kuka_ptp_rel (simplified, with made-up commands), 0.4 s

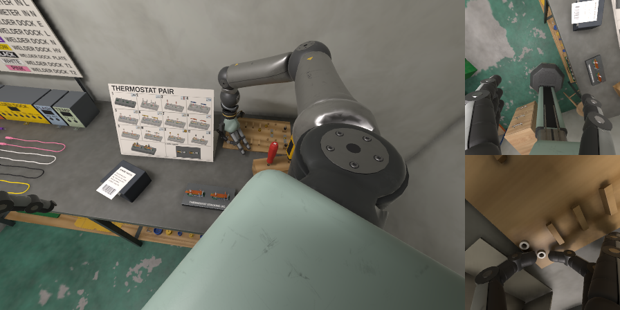R joints 86 67 -113 76 -65 12 -79, 478 -515 11, -5 12 -99, -100 1 5, 16, tips 0 -18 129, 23 100 132, 0 16 131, -23 103 129. L joints 147 28 -111 121 -71 46 -89, 398 102 402, 0 0 -100, 0 -100 0, 126, tips 0 76 145, 23 -74 147, 0 -74 147, -23 -74 147. Torso joints 774. Base. Head -52 52. Camera 101 -61 674, 38 -48 -79, -79 -62 0

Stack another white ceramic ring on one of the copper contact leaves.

R: PTP_REL {A1 -0.20, A2 -0.09, A3 -0.02, A4 -0.07, A5 0.22, A6 -0.01, A7 0.04}
R: GRIP(10.5)
R: SET_thumb({thumb_x 0.0, thumb_y 3.1, thumb_z 0.7})
R: SET_middle({middle_x 0.0, middle_y -3.8, middle_z -0.1})
